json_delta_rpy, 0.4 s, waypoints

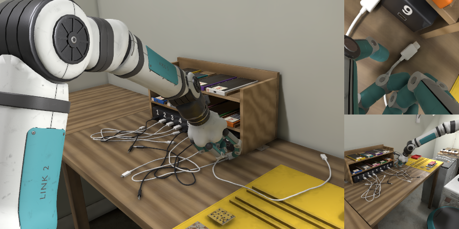R 613 294 32, 51 10 -85, -6 -99 -15, 44, tips 0 -39 140, -21 7 90, 22 29 147, 14 1 115, 9 -8 116. Base. Camera 103 -381 459, 45 83 -34, 86 -50 -7

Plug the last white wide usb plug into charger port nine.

{"arm": {"position": {"x": -6.2, "y": -1.1, "z": 1.9}, "rotation": {"roll": -0.5, "pitch": -0.6, "yaw": -0.1}, "grip": 0.30, "thumb": {"thumb_x": 0.0, "thumb_y": -5.6, "thumb_z": 2.8}, "index": {"index_x": 1.0, "index_y": -0.6, "index_z": 2.9}, "middle": {"middle_x": -3.4, "middle_y": -4.5, "middle_z": 0.1}, "ring": {"ring_x": -3.0, "ring_y": -14.9, "ring_z": -16.7}, "little": {"little_x": 7.1, "little_y": 13.6, "little_z": -16.2}}, "base": {"forward": 0.0, "left": 0.1, "turn_left": 0.0}}
